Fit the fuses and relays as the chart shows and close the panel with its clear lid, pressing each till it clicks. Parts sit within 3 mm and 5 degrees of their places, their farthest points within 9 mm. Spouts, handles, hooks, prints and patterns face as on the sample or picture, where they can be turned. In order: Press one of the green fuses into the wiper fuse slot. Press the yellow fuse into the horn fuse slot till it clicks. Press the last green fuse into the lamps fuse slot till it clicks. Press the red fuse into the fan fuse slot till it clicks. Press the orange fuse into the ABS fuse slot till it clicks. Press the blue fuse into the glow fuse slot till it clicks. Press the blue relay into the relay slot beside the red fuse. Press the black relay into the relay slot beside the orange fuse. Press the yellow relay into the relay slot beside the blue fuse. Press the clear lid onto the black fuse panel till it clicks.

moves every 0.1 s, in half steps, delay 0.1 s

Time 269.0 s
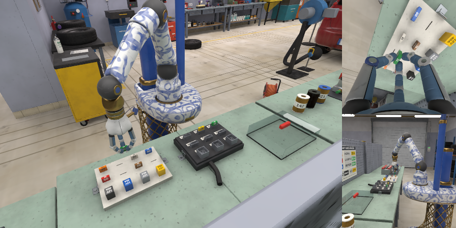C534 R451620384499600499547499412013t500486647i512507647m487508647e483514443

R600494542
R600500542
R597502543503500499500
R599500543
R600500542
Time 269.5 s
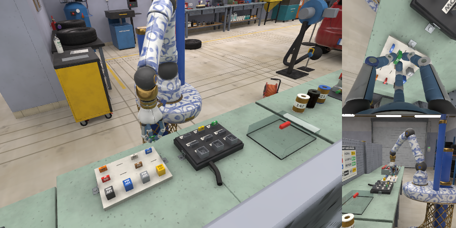C534 R479619396499600500547500412013t500486647i512507647m487508647e493506457

R598500541
R598500541
R593504541
R584508537
R561512525
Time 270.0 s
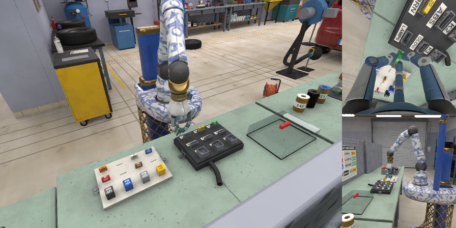C534 R506620407499600500547500412013t500486647i512507647m487508647e498503467

R536514513503498499500
R516510507
R504504502501500498500
R500500500
hold
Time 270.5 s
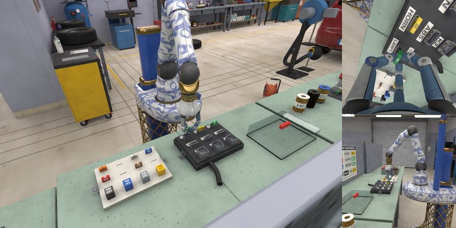C534 R513622410500600501547501412013t500486647i512507647m487508647e500503467

hold
R497502501497500497500
R495506502496502494500
R496510500
R500512500
R500512500
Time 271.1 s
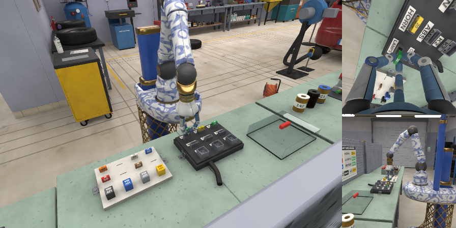C534 R512623410503600499546498411013t500486647i512507647m487508647e500503467

R499510502
hold
hold
hold
R500502500t500501500i499499500m505497500
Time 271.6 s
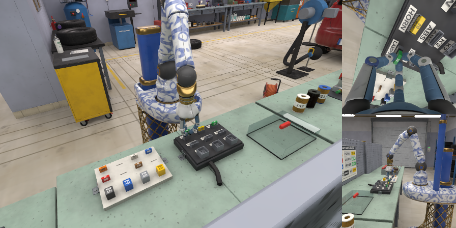C534 R512625411502600499546498411013t500486647i512507647m487508647e500504466

hold
R500502500m506496499
Rt500501499m507495498
Rt500508497i492495496m509493495
R500502500t500520489i477486484m523485483
R500506500t500531480i466480470m533479467
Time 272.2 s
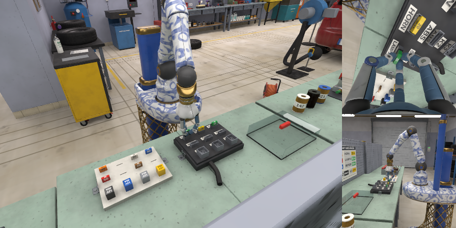C534 R512626411502600499546498411009t500485647i511507647m493506648e500504466

R500512500t500533476i467479467m534477462
R500518500i468479467m533477464
R500522500t500531478i468479467
R500524500m533477464
R500524500
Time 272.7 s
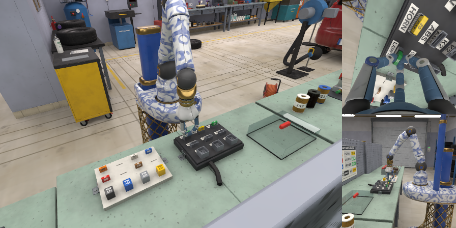C534 R512628411502600499547498412002t500488645i506506644m496506645e501504464

R502522501
R502522501
Rm532478466
Ri468479468
R502520501t500524485i474483478m526482476
R502512501t500509496i490494494m510493494
R502502501t500499500i500500501m500500501
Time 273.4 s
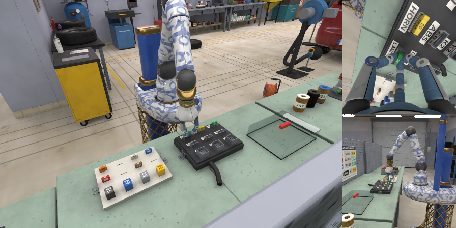C534 R512629410502600499546498411002t500488645i506506644m496506645e501505463

R500502500t500499500i501500500m499500500
R499502502t500499499i501500499m499500499
Rt500499499i501501499m498501499
R500500500t500495500i505502500m493503500
R501482498502498501500t500490501i509503501m486505501
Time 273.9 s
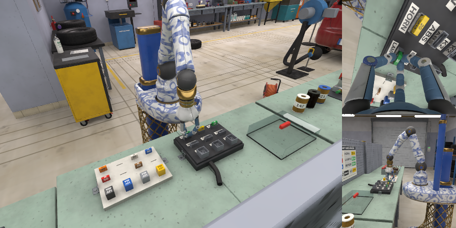C534 R512629410502600499547498412009t500484645i508508645m494508645e501505464

R502464495501498503500i510503501m483505501
R509474484501500503500t500496500i508502501m490503501
R516492474t500501500m497501501
R511508479m501499501
R503516493
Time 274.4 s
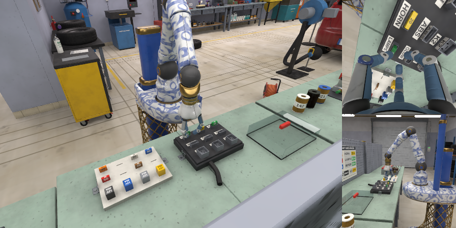C534 R514624407501600500547500412030t500477646i519511646m479512646e501504464

R500524500
R500532500t500499501
R502532496t500497503
Rt500494505
Rt500493506
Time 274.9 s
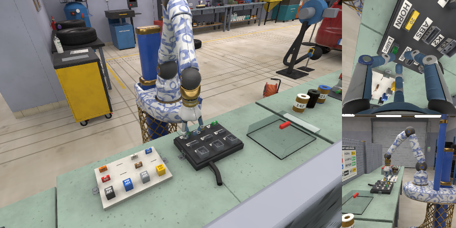C534 R514626407500600502547501412026t500482642i519511646m480511647e503505462

Rt500492507
R502526495t500491507
R502512495t500489508
R502498495t500488507
R496486494
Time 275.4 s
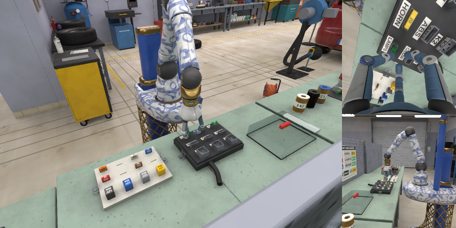C534 R514625406500600502547502412028t500479647i519511646m480511647e503505462

R484474493t500492503
R458470477t500501499
R430476461t500506497
R412488451
R407498448t500504498
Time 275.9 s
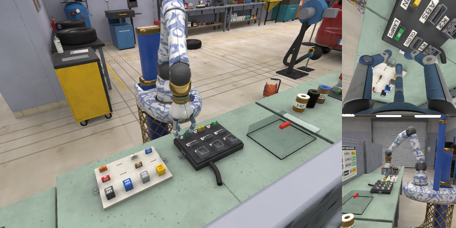C534 R503619400501600500547500412031t500474649i519511646m480511647e499504464

R405500447t500502499
R405500447t500501499
R407500448e486522452
R407500448
R408502446
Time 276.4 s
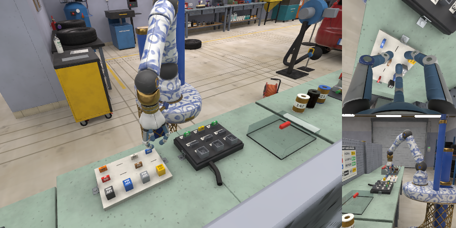C534 R479618387502600501547500412029t500477647i519511646m480511647e494509451

R407502448
R405500447
R407500448
R407504448
R411510450497500503500
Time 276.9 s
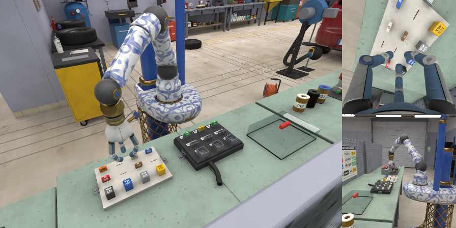C534 R451619370501600501547500412029t500477647i519511646m480511647e484519437

R423528455
R439546465
R464548478
R486540492
R498520499499500502500
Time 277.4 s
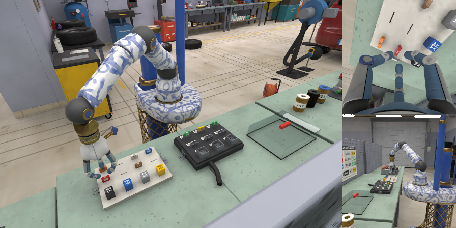C534 R434628361501600500547500412029t500477647i519511646m480511647e473533426

R502506501
hold
hold
R501516498
R501532498
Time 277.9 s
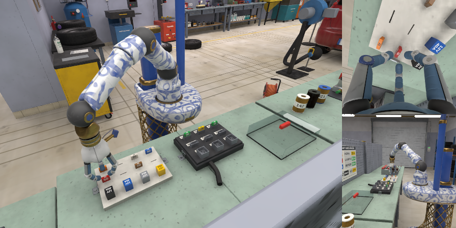C534 R434630361500600500547500412029t500477647i519511646m480511647e472534425

R502534501
R502526501
hold
R500504500
hold
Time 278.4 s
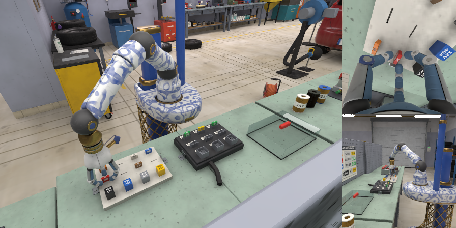C534 R434637361500600500547500412029t500477647i519511646m480511647e472537423

hold
Rt500503501i497499501m503499501
hold
Rt500503501
Rt500505500i498498500m503498500
Rt500505499i498498500m503498499
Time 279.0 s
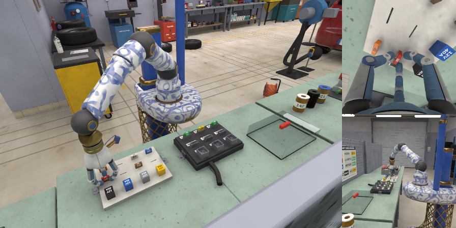C534 R434637361500600500547500412024t500480648i517510647m483510648e472537423

Rt500506499i497498500m503497499
Rm504497499
Ri497498500
Rt500502499i497498499
Rt500503498i497498499m503498499
